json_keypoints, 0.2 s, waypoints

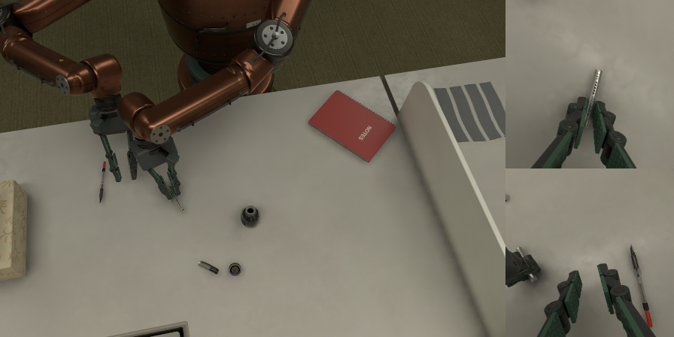R 577 -352 60, 57 -2 -82, -3 -100 0, 28. L 632 -243 23, 29 11 -95, 34 -94 0, 12. Camera 1187 -151 1138, -46 11 -88, 19 98 2
{"right": {"points": [508.7, -349.8, 158.7, 577.7, -328.2, 60.0, 576.5, -375.7, 60.2]}, "left": {"points": [596.9, -256.1, 137.0, 637.7, -258.1, 23.0, 626.9, -228.4, 23.0]}}

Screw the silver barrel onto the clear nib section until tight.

{"right": {"points": [512.6, -357.1, 161.4, 577.9, -331.8, 61.1, 580.4, -379.2, 62.0]}, "left": {"points": [597.4, -255.5, 144.5, 637.7, -256.5, 30.5, 627.6, -228.8, 30.5]}}
